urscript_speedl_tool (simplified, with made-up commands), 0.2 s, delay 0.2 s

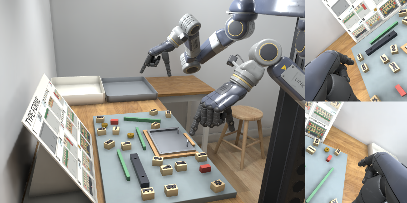R 19 285 1126, -9 100 1, -100 -9 2, 72, tips 15 -12 123, 16 106 124, 6 44 74, -10 40 66, -21 39 60. L 170 326 672, 0 100 0, 97 0 26, 72, tips 15 12 123, 16 -106 124, 6 -43 75, -10 -40 66, -21 -39 60. Base. Camera 518, 1 35 94, 100 -3 0

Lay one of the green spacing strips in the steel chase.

right: speedl(in_tool([0.000, -0.004, 0.029, 0.00, 0.00, 0.00]), a=5)
right: rq_move(66)
right: set_thumb([0.000, 0.000, 0.000])
right: set_index([0.000, 0.000, 0.000])
right: set_middle([0.000, 0.000, 0.000])
right: set_ring([0.000, 0.000, 0.000])
right: set_little([0.000, 0.000, 0.000])
left: speedl(in_tool([-0.001, 0.001, 0.029, 0.00, 0.00, 0.00]), a=5)
left: rq_move(66)
left: set_thumb([0.000, 0.000, 0.000])
left: set_index([0.000, 0.000, 0.000])
left: set_middle([0.000, 0.000, 0.000])
left: set_ring([0.000, 0.000, 0.000])
left: set_little([0.000, 0.000, 0.000])
set_base([0.000, 0.000, 0.00])
